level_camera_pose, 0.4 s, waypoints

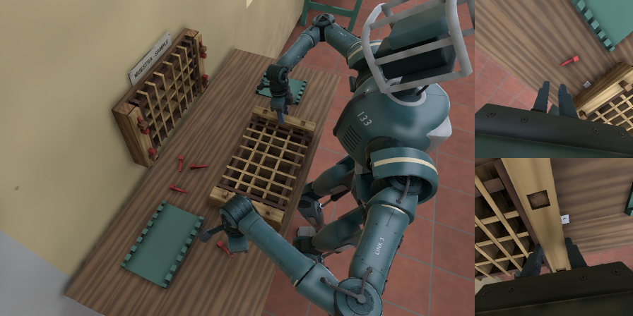R 199 939 887, 24 97 -10, 38 0 92, 41. L 6 867 326, 0 100 0, -13 0 99, 18. Base. Camera 1039, 1 81 59, 100 -1 0
R550735472524597490538500592041 L502717332500600500487500599018 B500500500

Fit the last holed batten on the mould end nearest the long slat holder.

R550738472524597490538500592031
